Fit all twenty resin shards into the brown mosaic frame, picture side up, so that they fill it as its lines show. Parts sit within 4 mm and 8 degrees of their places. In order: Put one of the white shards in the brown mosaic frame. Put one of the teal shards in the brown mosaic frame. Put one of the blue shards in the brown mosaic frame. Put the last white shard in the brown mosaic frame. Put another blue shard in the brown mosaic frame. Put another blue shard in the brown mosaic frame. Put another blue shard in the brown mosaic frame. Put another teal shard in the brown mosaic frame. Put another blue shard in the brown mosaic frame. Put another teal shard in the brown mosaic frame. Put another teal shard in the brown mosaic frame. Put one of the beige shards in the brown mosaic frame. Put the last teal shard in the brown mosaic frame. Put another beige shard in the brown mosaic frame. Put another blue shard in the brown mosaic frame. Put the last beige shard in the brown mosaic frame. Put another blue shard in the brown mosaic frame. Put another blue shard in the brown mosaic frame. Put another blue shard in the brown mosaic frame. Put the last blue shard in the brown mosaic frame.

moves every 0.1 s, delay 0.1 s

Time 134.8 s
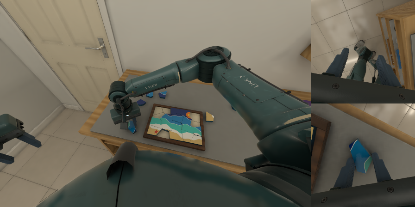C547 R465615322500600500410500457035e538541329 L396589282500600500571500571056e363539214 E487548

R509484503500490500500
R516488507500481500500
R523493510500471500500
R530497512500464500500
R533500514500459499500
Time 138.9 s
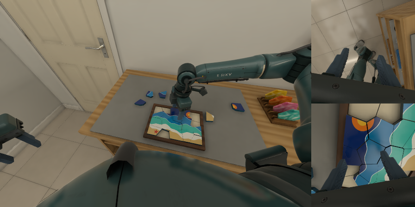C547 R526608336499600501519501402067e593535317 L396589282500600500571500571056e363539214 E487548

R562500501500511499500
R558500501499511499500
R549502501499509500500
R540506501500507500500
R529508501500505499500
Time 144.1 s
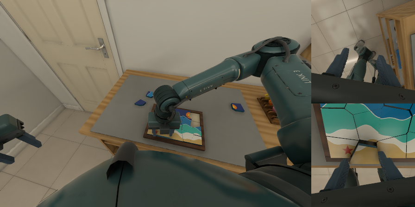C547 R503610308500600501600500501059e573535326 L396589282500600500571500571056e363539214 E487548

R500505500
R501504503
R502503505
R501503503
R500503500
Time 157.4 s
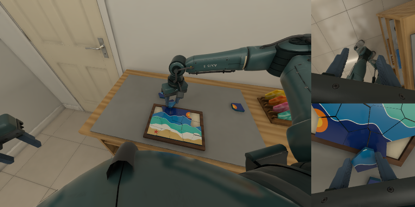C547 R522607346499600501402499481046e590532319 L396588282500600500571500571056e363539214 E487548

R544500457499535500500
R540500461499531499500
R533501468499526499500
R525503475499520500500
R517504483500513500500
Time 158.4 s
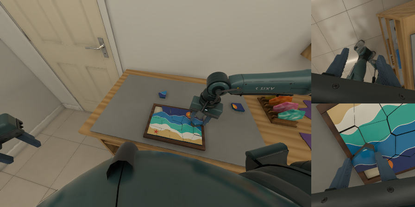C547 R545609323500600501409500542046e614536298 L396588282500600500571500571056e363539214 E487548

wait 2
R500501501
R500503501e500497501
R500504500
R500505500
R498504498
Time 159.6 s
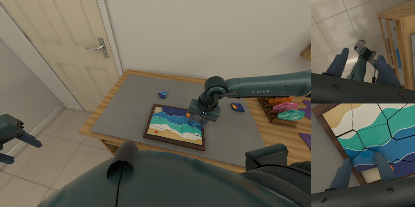C547 R544612323499600501409499542046e613536299 L396589282500600500571500571056e363539214 E487548

R500501500
hold
hold
hold
R500500500500500500510
R500500500500500500504
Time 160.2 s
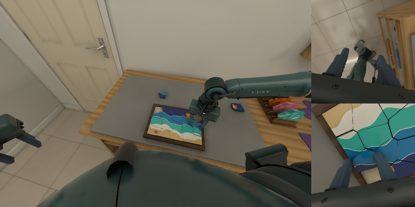C547 R544613323499600501409499542046e613536299 L396589282500600500571500571056e363539214 E487548

hold
hold
hold
hold
R500497500
R500492500
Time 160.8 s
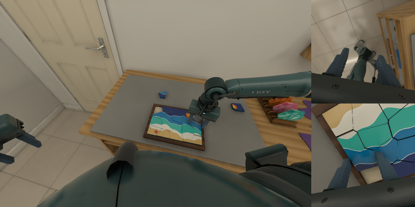C547 R544612323499600501409499542050e613536299 L396589282500600500571500571056e363539214 E487548

R498489503500501500511
R494490509500504500500
R487493520500508500500
R479496532500512499500
R472498542500517499500e466493534
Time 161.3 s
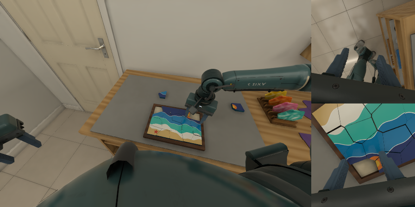C547 R540608329499600501413499550061e610535302 L396589282500600500571500571056e363539214 E487548

R467500549500520500500e460494535
R464501553500522500500e456497533
R463501554500522500500
R465500553501521500500
R467500549501520501500
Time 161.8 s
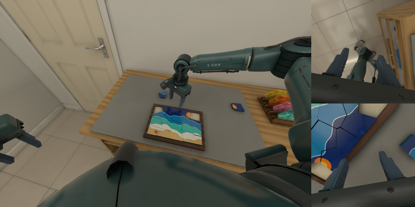C547 R519607360500600500442500582061e582534323 L396589282500600500571500571056e363539214 E487548

R472503542501517501500
R478507534501513500500
R485509525501510500500
R491508515501506500500
R496506508500503500500
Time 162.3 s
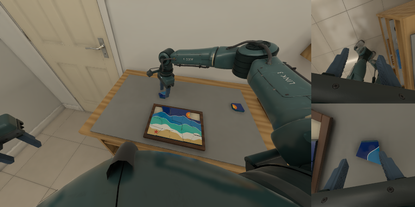C547 R508610376499600500462500593061e565538328 L396589282500600500571500571056e363539214 E487548

R498504503
R500502501
R500501500501500500500
R501500500
hold
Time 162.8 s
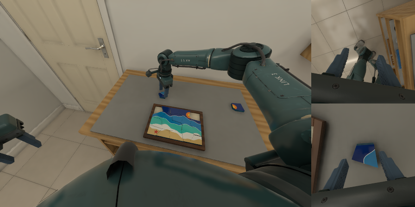C547 R507612377499600500464499593061e562539329 L396589282500600500571500571056e363539214 E487548

hold
R500504500
R500509501
R500510501
R500508500
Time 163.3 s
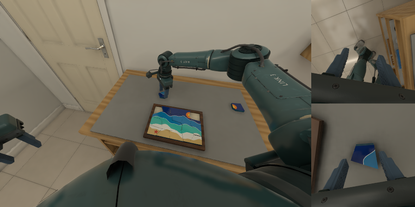C547 R507614378499600501464499593061e562540329 L396589282500600500571500571056e363539214 E487548

R500505499
hold
R500501500
R500500500500500500485
R500500500
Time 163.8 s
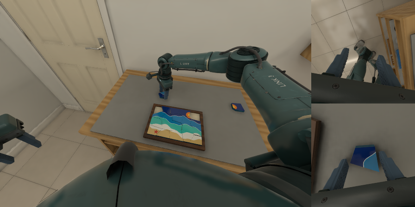C547 R507616377499600501464499593056e562541329 L396589282500600500571500571056e363539214 E487548

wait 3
R500500500500500500491
hold
hold
R500491500
R500483500
R499481499500495500500
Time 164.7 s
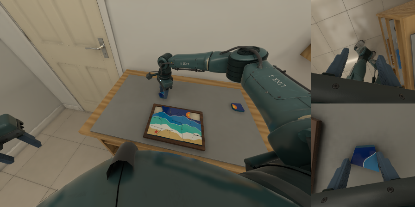C547 R508614377499600501464499593052e562541329 L396589282500600500571500571056e363539214 E487548

R498484496500488500500
R498489493499478500500
R497494490499468500500
R496497486500460500500
R495499485500455500500e504495499
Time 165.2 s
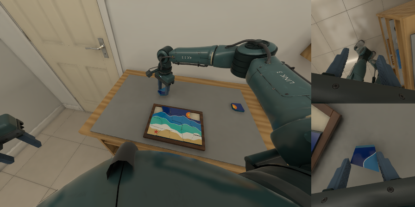C547 R506607374499600500436500576052e564537329 L396589282500600500571500571056e363539214 E487548

R495500484499453500500
R495500484499452500500
R495500485500452500500
R495500485500453500500
R495500484499453500500
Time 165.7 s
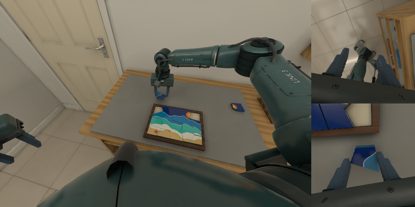C547 R504607366500600500400500497052e567536328 L396589282500600500571500571056e363539214 E487548

R495500484499452501500
R495500485500452501500
R495500485500452500500
R495500484500452500500
R494499484500453501500e500497500
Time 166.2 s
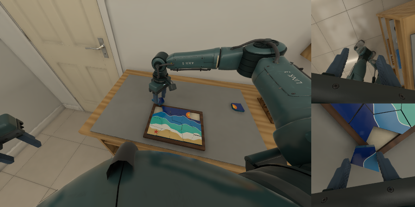C547 R501607357500600500441500419052e568537328 L396589282500600500571500571056e363539214 E487548

R495499486500456501500
R496500487500460500500
R497502489500466500500
R497503491499474500500
R498504494499483500500
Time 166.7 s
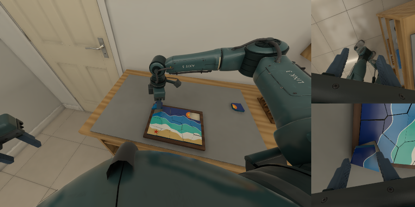C547 R499607349500600501517501401052e569536328 L396589282500600500571500571056e363539214 E487548

R499503497500490500500
R499502499500495500500
R500502500
hold
hold
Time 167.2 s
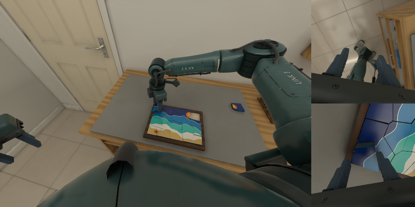C547 R498608348500600500535500406052e568537328 L396589282500600500571500571056e363539214 E487548

R500500500
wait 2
R500501500
R499502499
R499504499
R500505500
R502504500500500501500
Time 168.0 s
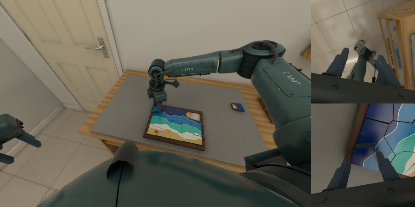C547 R498610347500600500535500406052e568538328 L396589282500600500571500571056e363539214 E487548

R503503499
R502503499
R500503499
R499503500
hold
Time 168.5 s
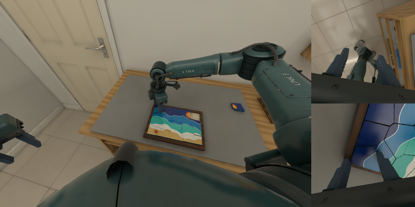C547 R498612347499600500535501406052e569539328 L396589282500600500571500571056e363539214 E487548

R500501501
hold
hold
hold
R500499500500500500510
R500499500500500500504
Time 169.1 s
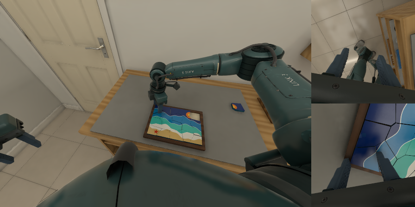C547 R498612347499600500535501406052e569539328 L396589282500600500571500571056e363539214 E487548

R500497500
R500492500
R504490500500501500517
R511492500500503500500
R524495501500508500500
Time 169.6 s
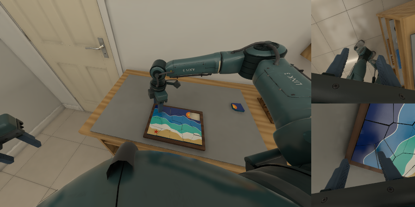C547 R500609347499600500534501406066e572537327 L396589282500600500571500571056e363539214 E487548

R539497503500513500500e532495489
R553499504500517500500e544495482
R563500504500521500500e550498475
R567500503499522499500e550499470
R568500504499522499500e546501467
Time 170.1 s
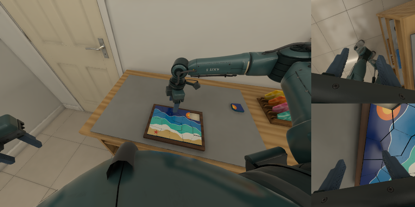C547 R523608349499600501508501400073e590536319 L396589282500600500571500571056e363539214 E487548

R568500504500523500500e543501463
R568500504500523500500
R568500504500522499500
R568500505500522499500
R568500504500522499500
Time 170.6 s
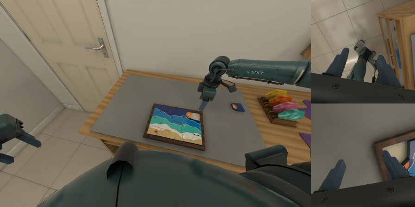C547 R564608352499600501461500408073e616537295 L396589282500600501571500571056e363539214 E487548

R568500504500522499500
R565500504500522499500
R560500503500520500500
R552502503500517500500
R542506502500514499500
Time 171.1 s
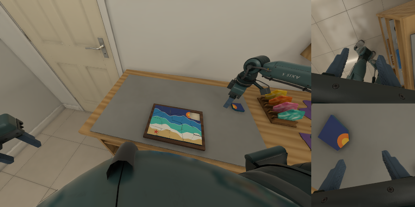C547 R597608354499600501430500429073e622539283 L396589282500600501571500571056e363539214 E487548

R530508502500510499500
R519507502500506499500
R510505501500503499500
R503504500500501500500
hold
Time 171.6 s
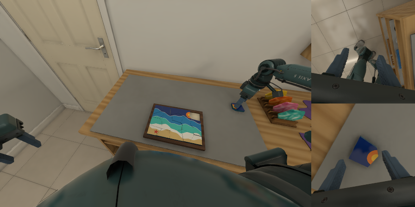C547 R612611355500600501419500442073e623540282 L396589282500600500571500571056e363539214 E487548

hold
hold
R500505500
R500509500
R500510500
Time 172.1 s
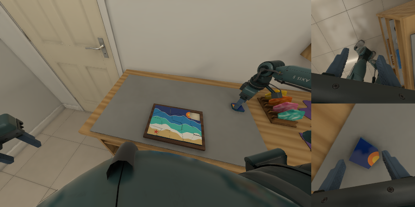C547 R612613355499600501419500442073e623540282 L396589282500600500571500571056e363539214 E487548

R500508500
R500505500
hold
hold
R500500500500500500486
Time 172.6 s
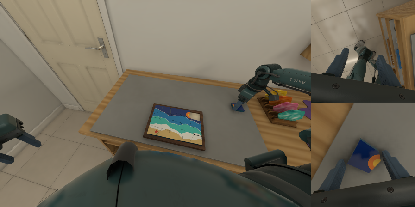C547 R612616355499600501419500442073e622540283 L396589282500600500571500571056e363539214 E487548

hold
hold
R500500500500500500491
hold
hold
R500491500
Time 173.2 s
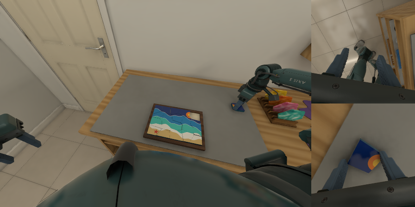C547 R612616355499600501419500442064e622540283 L396589282500600500571500571056e363539214 E487548

R499483500
R493481498
R484483496500501500500
R470488492500502500500
R457494488500502500500
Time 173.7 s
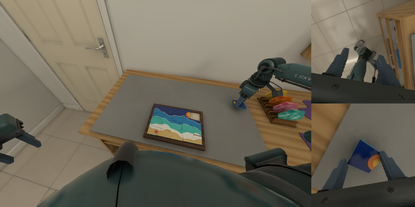C547 R609609354499600501418500442064e623540281 L396589282500600500571500571056e363539214 E487548

R445497485500503500500e499497504
R438499483500503500500e497496511
R435500483500503500500e493496517 Le500499500
R436501483500504501500e489498522
R440500484499504501500e486497525
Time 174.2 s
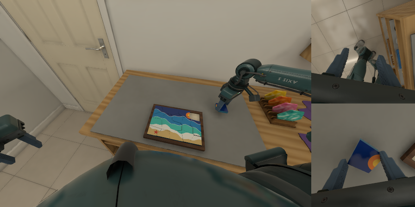C547 R578608345500600502416501447064e621539285 L396589282500600500571500571056e363539214 E487548

R446500485e485497527
R456501488500502500500e485497524
R465503490500502501500e485498521
R477503494
R487503496500501500500
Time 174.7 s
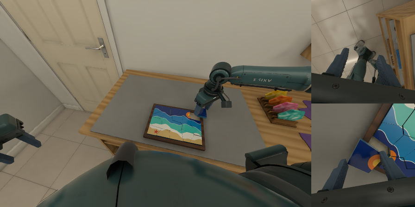C547 R550608337500600501413500451064e613537299 L396589282500600501571500571056e363539214 E487548

R494503498
R498502500
hold
hold
hold
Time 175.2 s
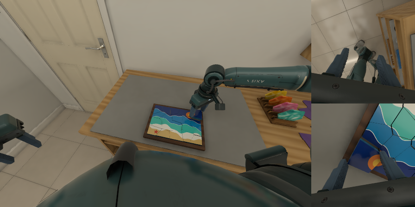C547 R548609337500600501413500452064e612537301 L396589282500600500571500571056e363539214 E487548

R500501500
R500503500
R500504500
R500505500
R499504499
R498502498
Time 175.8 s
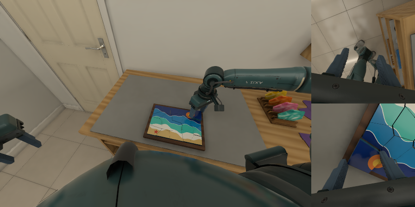C547 R548611337500600501412500452064e611538301 L396589282500600500571500571056e363539214 E487548

R498503498
R499504499
R500503500
hold
hold
